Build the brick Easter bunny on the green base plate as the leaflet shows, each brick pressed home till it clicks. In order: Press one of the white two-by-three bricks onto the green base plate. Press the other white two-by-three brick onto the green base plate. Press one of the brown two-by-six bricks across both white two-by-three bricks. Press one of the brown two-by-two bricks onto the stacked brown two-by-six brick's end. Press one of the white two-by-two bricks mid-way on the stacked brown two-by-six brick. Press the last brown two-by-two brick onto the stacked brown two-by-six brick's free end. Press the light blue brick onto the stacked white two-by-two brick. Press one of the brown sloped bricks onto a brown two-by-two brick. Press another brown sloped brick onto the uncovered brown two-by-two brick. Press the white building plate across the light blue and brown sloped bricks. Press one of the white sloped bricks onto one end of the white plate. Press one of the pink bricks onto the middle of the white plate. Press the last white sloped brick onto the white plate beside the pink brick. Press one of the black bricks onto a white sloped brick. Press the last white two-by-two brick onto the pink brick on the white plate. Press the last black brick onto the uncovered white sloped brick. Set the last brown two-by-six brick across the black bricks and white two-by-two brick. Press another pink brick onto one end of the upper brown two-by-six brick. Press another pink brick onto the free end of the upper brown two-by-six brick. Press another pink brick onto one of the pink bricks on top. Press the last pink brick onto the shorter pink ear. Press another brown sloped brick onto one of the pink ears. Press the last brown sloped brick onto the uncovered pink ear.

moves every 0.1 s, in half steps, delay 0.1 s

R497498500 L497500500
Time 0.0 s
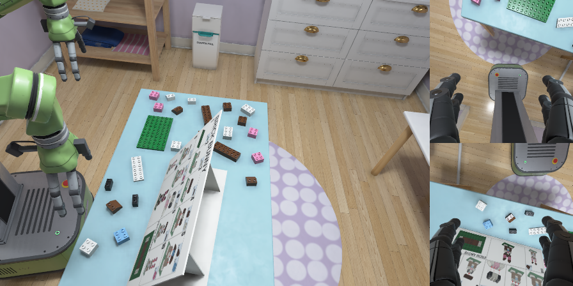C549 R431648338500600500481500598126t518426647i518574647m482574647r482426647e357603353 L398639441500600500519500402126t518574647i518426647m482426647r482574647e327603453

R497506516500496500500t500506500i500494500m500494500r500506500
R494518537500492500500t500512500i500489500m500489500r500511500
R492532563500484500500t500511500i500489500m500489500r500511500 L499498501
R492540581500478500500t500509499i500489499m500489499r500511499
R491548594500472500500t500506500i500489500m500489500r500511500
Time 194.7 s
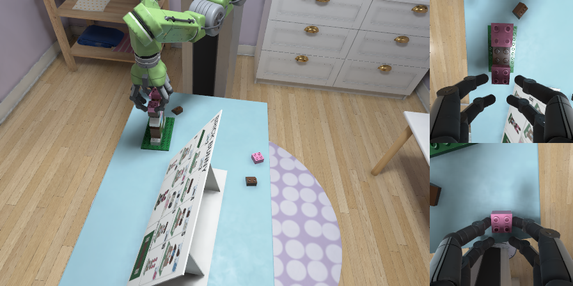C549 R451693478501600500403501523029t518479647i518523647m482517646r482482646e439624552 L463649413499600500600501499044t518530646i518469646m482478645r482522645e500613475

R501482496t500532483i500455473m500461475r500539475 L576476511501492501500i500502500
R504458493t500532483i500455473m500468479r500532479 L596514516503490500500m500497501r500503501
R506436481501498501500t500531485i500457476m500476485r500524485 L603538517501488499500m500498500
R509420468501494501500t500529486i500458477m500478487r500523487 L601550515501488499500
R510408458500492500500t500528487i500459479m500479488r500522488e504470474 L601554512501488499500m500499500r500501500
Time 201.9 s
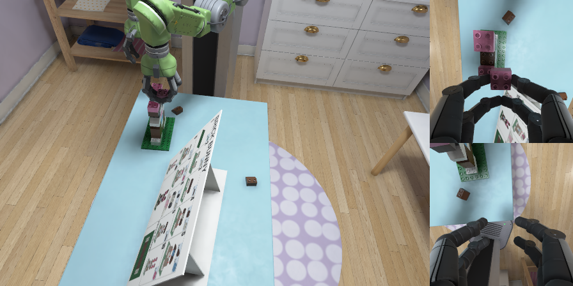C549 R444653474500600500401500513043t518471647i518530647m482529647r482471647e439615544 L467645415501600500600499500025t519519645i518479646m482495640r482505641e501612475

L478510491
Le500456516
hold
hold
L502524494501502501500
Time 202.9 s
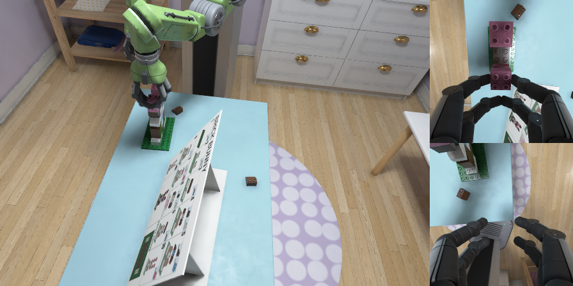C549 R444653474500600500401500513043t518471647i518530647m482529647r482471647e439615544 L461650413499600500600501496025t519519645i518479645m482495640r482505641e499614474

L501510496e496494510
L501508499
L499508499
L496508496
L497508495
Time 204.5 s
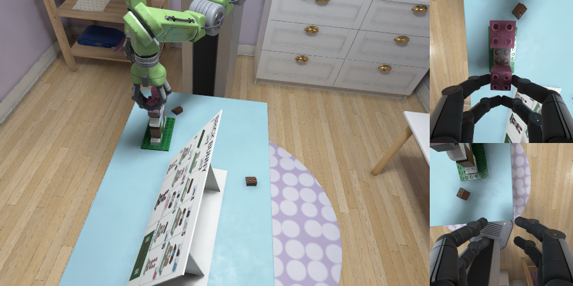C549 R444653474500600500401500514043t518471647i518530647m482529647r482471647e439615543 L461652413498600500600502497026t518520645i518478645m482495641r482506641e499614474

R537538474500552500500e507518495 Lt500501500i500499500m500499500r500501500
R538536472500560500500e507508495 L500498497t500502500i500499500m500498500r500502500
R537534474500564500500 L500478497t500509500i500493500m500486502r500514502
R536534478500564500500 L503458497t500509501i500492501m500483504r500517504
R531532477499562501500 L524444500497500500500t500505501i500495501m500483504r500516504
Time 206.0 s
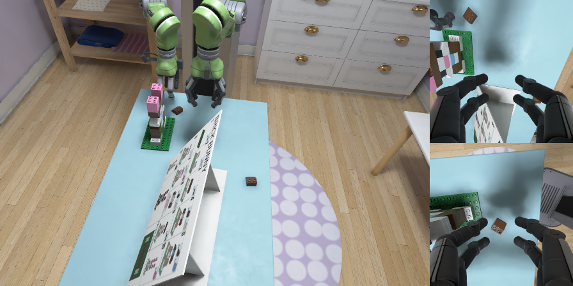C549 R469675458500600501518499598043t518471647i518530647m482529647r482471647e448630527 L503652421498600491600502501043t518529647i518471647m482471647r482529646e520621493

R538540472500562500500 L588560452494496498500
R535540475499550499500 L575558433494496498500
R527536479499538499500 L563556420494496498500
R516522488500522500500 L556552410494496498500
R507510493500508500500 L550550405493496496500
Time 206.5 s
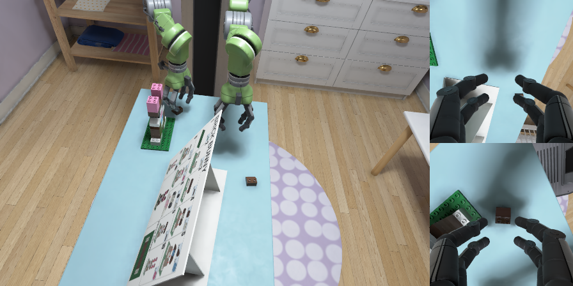C549 R477684452500600500562500579043t518471647i518530647m482529647r482471647e452631522 L525666408499599487600501505043t518529647i518471647m482471647r482529646e526627488

L547548402491498498500
L544548402493498499500
L544548405493498499500
L541546411494498498500
L533540430496498499500
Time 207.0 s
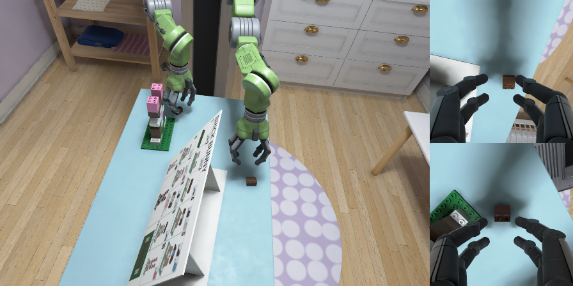C549 R478684452500600500565500576043t518471647i518530647m482529647r482471647e453631521 L537678385501599483600500507043t518529647i518471647m482471647r482529646e531623470

L521532449496498499500
L511522470
hold
hold
hold
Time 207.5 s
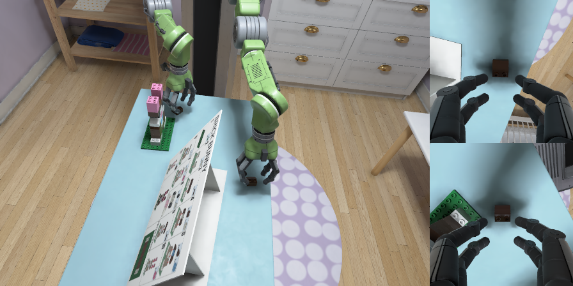C549 R478684452500600500565500576043t518471647i518530647m482529647r482471647e453631521 L543684374502598481600500508043t518529647i518471647m482471647r482529646e533617460

hold
hold
R501524499500502500500
R503542500500504500500
R503548500
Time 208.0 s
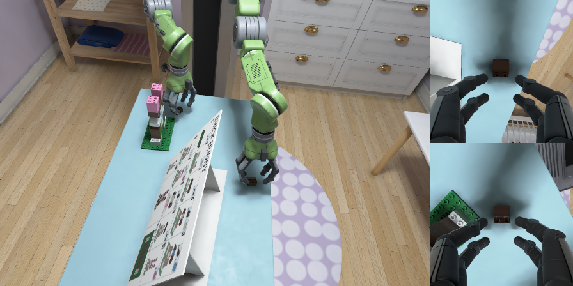C549 R478687452500600500565500576043t518471647i518530647m482529647r482471647e453631522 L542684374502598480600500508043t518529647i518471647m482471647r482529646e533618460

R503540497t500503500i500496500m500497500r500503500
R501526496t500509500i500491500m500491500r500509500
R501514496t500504500i500497500m500497500r500503500
Rt500510497i500485496m500485496r500515496
Rt500503500i500497500m500498500r500502500
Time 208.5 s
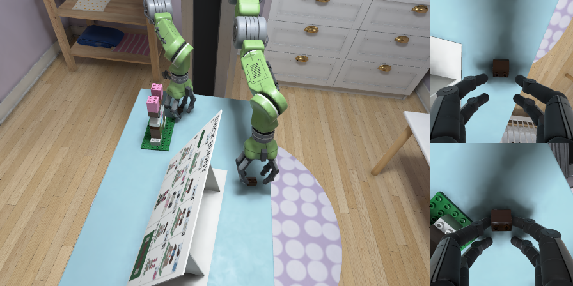C549 R478693452500600500566500575032t518477647i518524647m482523647r482477647e453633522 L542684374502598480600500508043t518529647i518471647m482471647r482529646e533618460

Rt500500501i500499500m500496500r500504500
R501502496t500506498i500490497m500494498r500506498
R501482496t500520491i500470486m500474488r500526488
R501460496500496500500t500532483i500456473m500460475r500539475
R501436496500478500500t500534481i500453470m500465476r500535476
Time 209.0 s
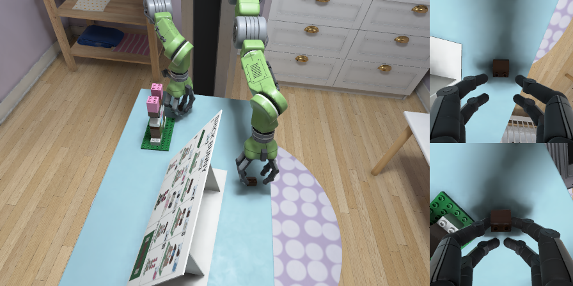C549 R478690452500600500566500575026t518479646i518521646m482506641r482494641e452632522 L542684374502598480600500508043t518529647i518471647m482471647r482529646e533618460

R501426499501456501500t500534482i500452470m500470480r500530480
R501426496501442501500t500534482
R502434494501436501500
R501440493500432500500
R500444494500432500500t500533482i500453471m500471480r500529480
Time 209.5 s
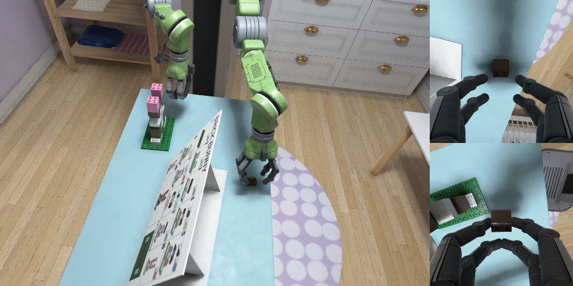C549 R478671452500600500527500596025t518480646i518521646m482505641r482495641e453627521 L542684374502598480600500508043t518529647i518471647m482471647r482529646e533618460

R500448494501432501500t500532483i500454472m500472481r500528481
R498450493501432501500
R495450490501432501500t500532484i500455473r500527482
R494452489501432501500
R492454488501432499500
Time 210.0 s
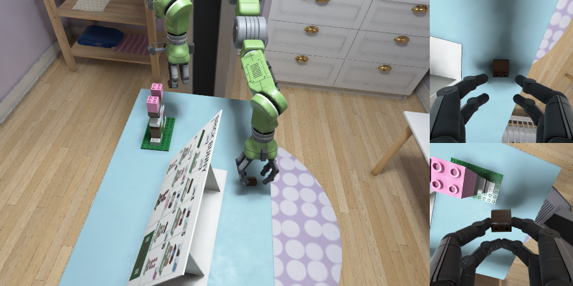C549 R477655451500600500460500592025t518480646i518521646m482505641r482495641e453615518 L542684374502598480600500508043t518529647i518471647m482471647r482529646e533618460

R489454485500432500500t500531484i500455474m500473482e490442505 Le497510513
R485454481500434500500
R483456477501434501500
R476460470501432501500
R470466465500432500500
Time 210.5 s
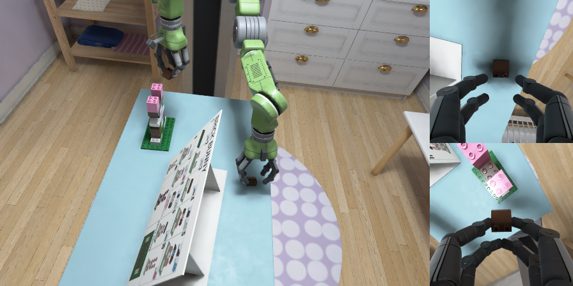C549 R473643448500600500418500558025t518480645i518521646m482505641r482495641e452604516 L542684374502598480600500508043t518529647i518471647m482471647r482529646e533618460

R461490460500434500500i500456474m500474483r500526483
R456514456500436500500
R464532463500450500500
R476536473499468499500
R489526485499484499500
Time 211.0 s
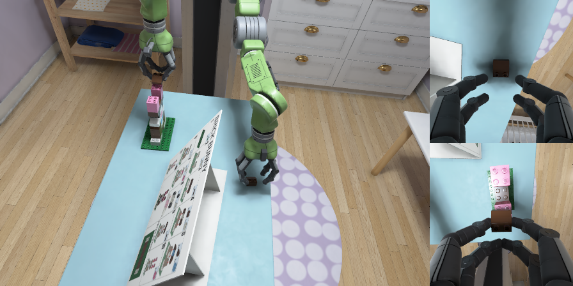C549 R463644439500600501400500508025t518480645i518521646m482505641r482495641e449597510 L542684374502598480600500508043t518529647i518471647m482471647r482529646e533618460

L501504496
hold
hold
R503506497500500503500
R501510499
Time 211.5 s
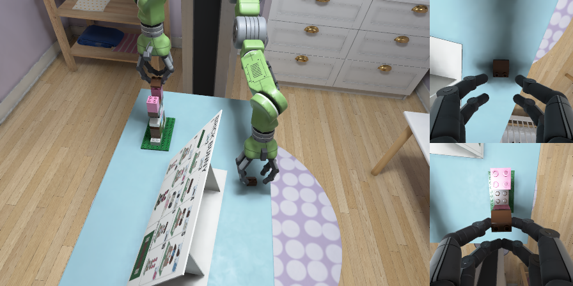C549 R462645438500600500400500504025t518480645i518521646m482505641r482495641e448598510 L542684374502598480600500508043t518529647i518471647m482471647r482529646e533618461

R503512497
R501512496
R504508496
R504506498
R501506499
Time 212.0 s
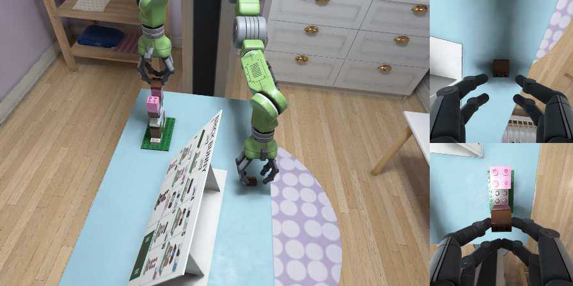C549 R462646439499600500400499504025t518480645i518521646m482505641r482495641e448599510 L542684374502598480600500508043t518529647i518471647m482471647r482529646e533618461

R498504496
R498504493
R501508490
R501516493
R503526497
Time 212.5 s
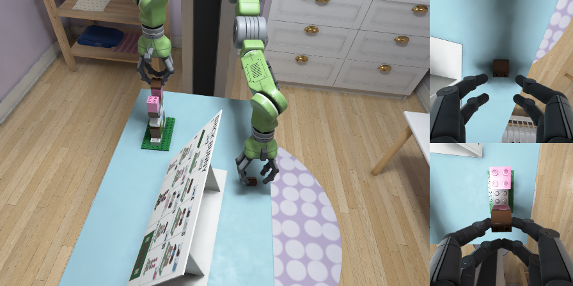C549 R462647438500600500400500504025t518480645i518521646m482505641r482495641e448599510 L542683374502598480600500508043t518529647i518471647m482471647r482529646e533618461

R501526499
hold
Ri500455473m500473481r500527481
hold
Rt500524489i500463482m500478487r500522487 L501510493
R501514496503500500500t500509497i500486496m500492496r500508496 L501526490
R501510496501500501500t500499500i500500501m500500501r500500501 L499544489
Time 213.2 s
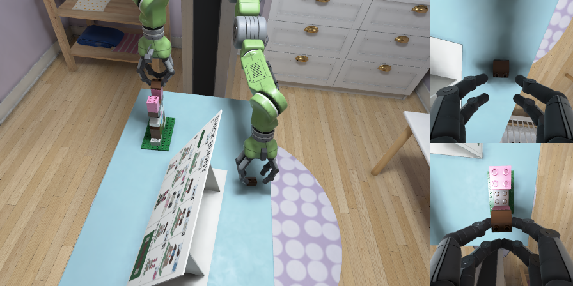C549 R462647439500600499400500504025t518480645i518521646m482505641r482495641e448600511 L542684375502598480600500508043t518529647i518471647m482471647r482529646e533618461

R501508496t500499500i500501500m500501500r500499500 L499548489
R503506497t500499500i500501500m500501500r500499500 L501542490t500497500i500503500m500503500r500498500
Rt500498500i500502500m500502499r500498499 L501528493t500492500i500508500m500508500r500492500
R501498496500500500500t500494500i500505500m500508501r500492501 L501516493t500488500i500512500m500511500r500489500
R500480497t500491500i500508500m500516503r500484503 Lt500496499i500506499m500506499r500494499
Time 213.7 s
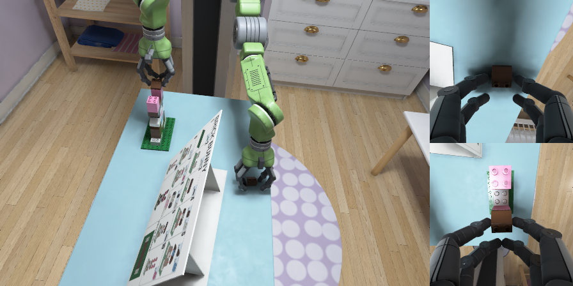C549 R462648439499600499400499504031t518478646i518524646m482508642r482493642e448600511 L542692374502598480600500508037t518526647i518473647m482474647r482527646e533617459

R499460501t500494501i500506500m500517504r500483504 Lt500486495i500522492m500521492r500479493
R486454525500502500500t500498501i500502500m500514503r500486503 Lt500474487i500538480m500535481r500466482
R471462554501506499500t500501501i500499500m500508502r500492502 L502504494t500466482i500546471m500541473r500459474
R458484578503508500500m500505501r500495501 L500486497t500467482m500528481r500472481
R450504589503510500500e470526594 L495464503t500465481i500547470m500528481r500471480
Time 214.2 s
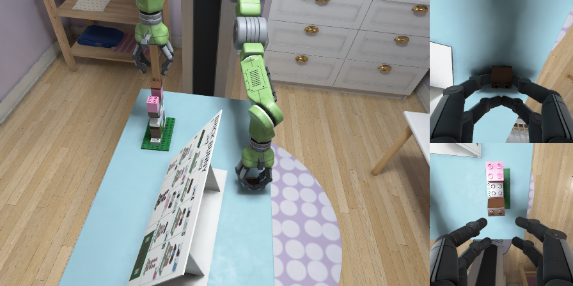C549 R459638445500600498400500506044t518470647i518530647m482526646r482474646e446597517 L542692374502598480600500508025t518520646i518479646m482496640r482505640e533617459

R449520594503510500500 L483444519500502500500r500471481
R450528589504510501500e473552594 L470438540
R457544579504510501500e478556582 L459434555500502500500
R467560561 L454436561501504501500
R481562534504504501500 L453434560
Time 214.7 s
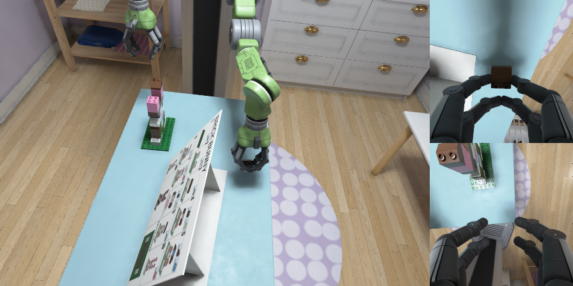C549 R446643468500600498401500514042t518471647i518529647m482529646r482472646e440609538 L536677382502598479600500507025t518520645i518479646m482496640r482505641e530624469

R494556510 L451436561503504500500t501467482i500547471m500528481r500472481
R501536499 L453436562
L453436562503504500500
R501504496 L448436561
L441438557504504501500
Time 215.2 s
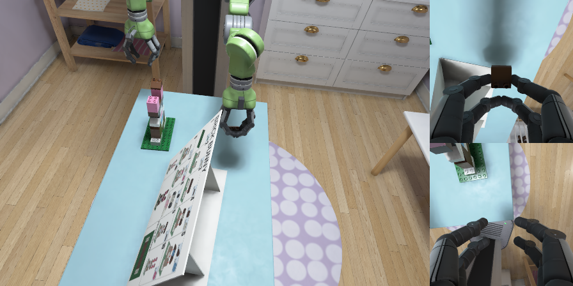C549 R444653473500600500401500516042t518471647i518529647m482529646r482472646e439617543 L524658400501598479600500504025t519520645i518479646m482496640r482505641e525627482

L431444551504504501500
L422450540503504500500
L408462528501504501500
L399470517501504501500
L396482506
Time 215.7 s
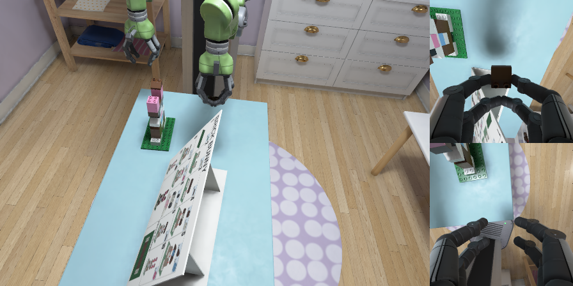C549 R444653474500600500401499516042t518471647i518529647m482529646r482472646e439616543 L505643413500598479600500501025t519520645i518479646m482496640r482505641e519622489

L394490496503504500500
L393494491501504501500
L395496489
L399496490499502501500
L409498491
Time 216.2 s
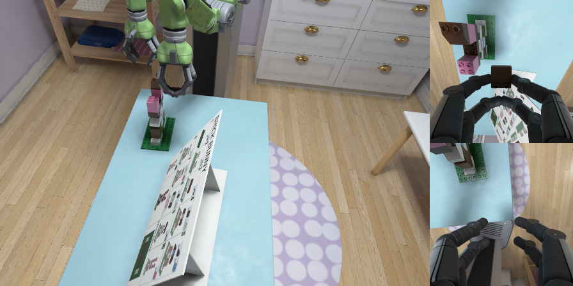C549 R444653473499600500401499516042t518471647i518529647m482529646r482472646e439616543 L477639414500598480600499499025t519520645i518479646m482496640r482505641e507617483

L433508491
L457516494501502501500
L481514494
Le504462525
L501506496499500501500
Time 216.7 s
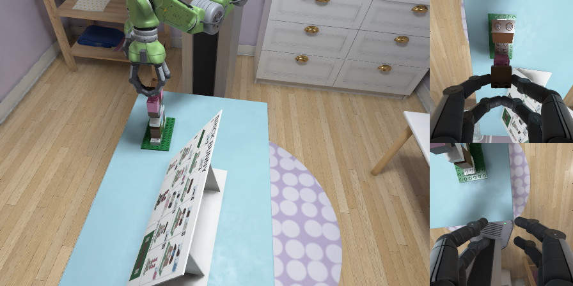C549 R444653473500600500401500516042t518471647i518529647m482529646r482472646e439616543 L461639413500598481600499497025t519520645i518479646m482496640r482505641e499616479

L500506497
hold
hold
hold
L501522493500504500500
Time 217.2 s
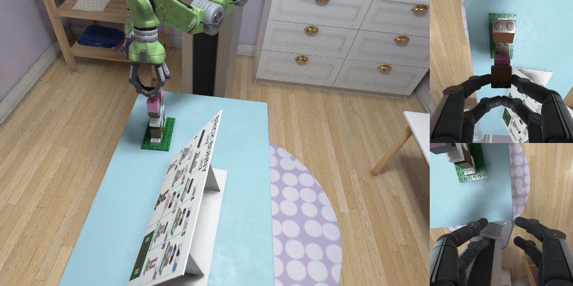C549 R444653473500600500401500516042t518471647i518529647m482529646r482472646e439616543 L461639413500598480600500497025t519520645i518479646m482496640r482505641e499616480

L502536491e502510513
L501534493500504500500t499467483i501547471e501508514
L501522496i501547471e501502514
L500516497i501546471
L500512497i501546471m500528482
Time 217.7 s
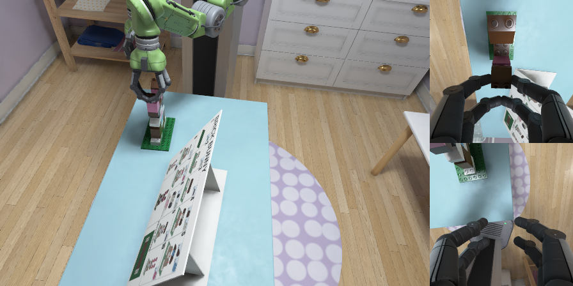C549 R444653473500600500401500516042t518471647i518529647m482529646r482472646e439616543 L461645412499598480600500494025t518520645i518479646m482496640r482505641e500619481

L498510496i501546471
L498506493i501546472m500527482
L501506493i501546471r500473481
L504506496t501468483i501546472r500473482
L503506497t501468484i501545473
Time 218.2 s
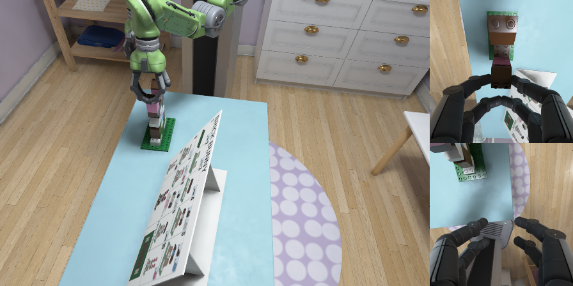C549 R444653473500600500401500516042t518471647i518529647m482529646r482472646e439616543 L461645412499598480600500494025t518519645i518479646m482496640r482505641e500619481

L500508500
L499516499
L498526496t500469484i501545473m500526483r500474483
L498526496i501545474
Li501544474
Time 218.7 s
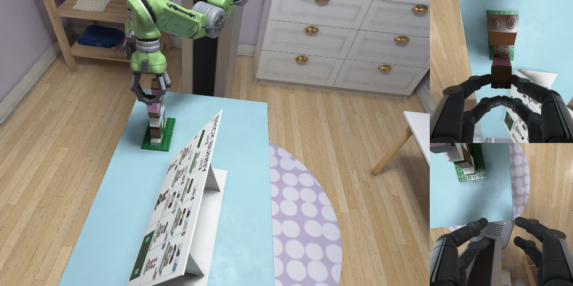C549 R444653474499600500401499516042t518471647i518529647m482529646r482472646e439616543 L461646412499598480600500494025t518520645i518479646m482496641r482505641e500620481

Lt500468484i501545473m500526482r500473482
L501520496i501545473
R500508497t500497500i500502500m500503500r500497500 Lt500475489i501536482m500521487r500479487
R499520510t500492500i500508500m500509500r500491500 L501516496t500491497i500514496m500508496r500492496
R499536523t500491500i500509500m500509500r500491500e495516551 L501510496t500501500i500500501m500500501r500500501
R497554540e493522568 L501508496t500501500i500499500m500499500r500501500
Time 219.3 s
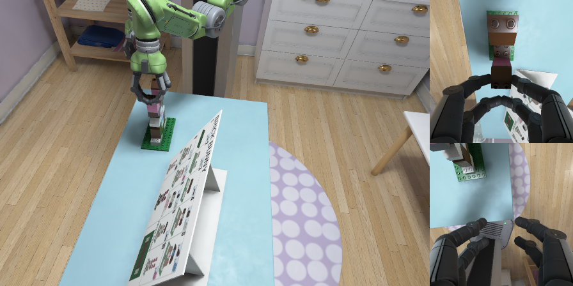C549 R443655476500600500401500516051t518466647i518533647m482533646r482467646e439619546 L461646412499598480600500494026t518520646i518478646m482495641r482506641e500619481

R496566553e491522583 Lt500502500i500499500m500499500r500501500
R496570558 L501504496t500502500i500499499m500498499r500501499
R498568557 L501496496t500506500i500495500m500492501r500508501
R499560547 L501480493t500508500i500492500m500483503r500516503
R498546536 L503462484t500502500i500497500m500486504r500513503
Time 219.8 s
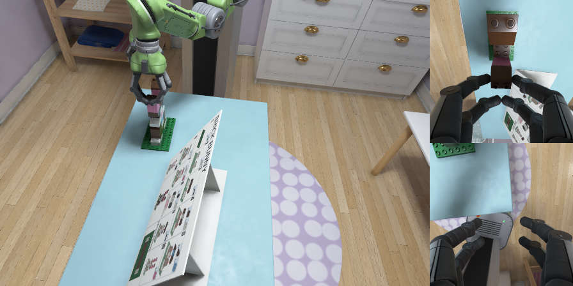C549 R442669489500600500401500516060t518462647i518538647m482538646r482463646e437625561 L461646412499598480600500494033t518524646i518475646m482492641r482509642e500620481

R498526517 L507446458t500505500i500494500m500484503r500515503
R499512504 L514440433t500509500i500491500m500483502r500516502
L520440414t500510501m500485502r500515502
L524446409
L521456419
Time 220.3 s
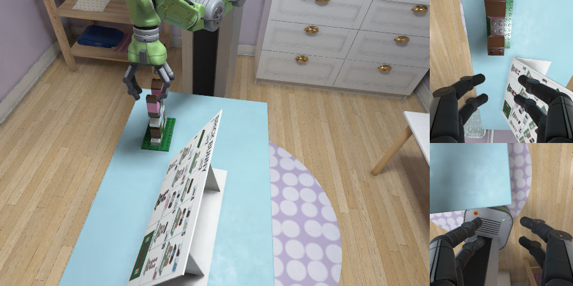C549 R442675494500600500401500516060t518462647i518538647m482538646r482463646e437628567 L464632401499598480600500494056t518536646i518464646m482467646r482532646e498608470

L515466438m500498500
L508482464r500501500
L503496484r500501500
hold
L500506494
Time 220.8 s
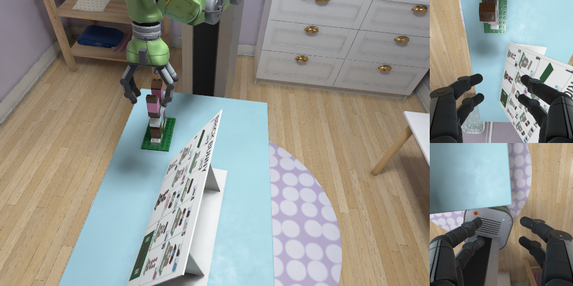C549 R442675494500600500401500516060t518462647i518538647m482538646r482463646e437627567 L467623388499598480600500494060t518538647i518462646m482462647r482537647e498598460

hold
hold
hold
hold
hold
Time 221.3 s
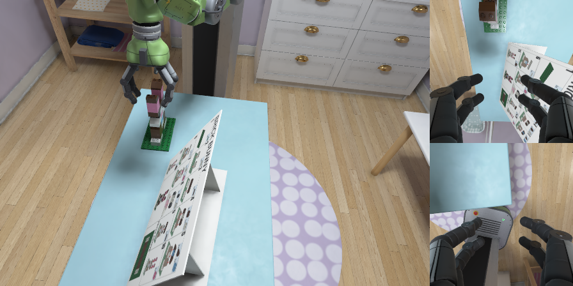C549 R442675494500600500401500516060t518462647i518538647m482538646r482463646e437627567 L467623388499598480600500494060t518538647i518462646m482462647r482537647e498598461

hold
hold
hold
hold
hold
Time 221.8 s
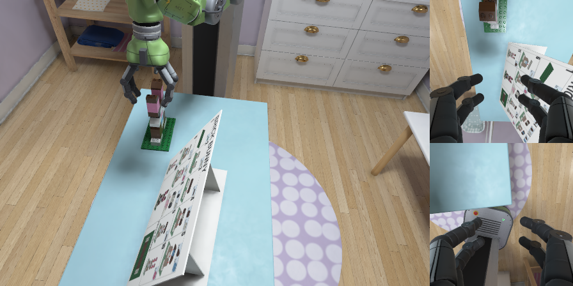C549 R442675494500600500401500516060t518462647i518538647m482538646r482463646e437627567 L467623388499598480600500494060t518538647i518462646m482462647r482537647e498598461

done
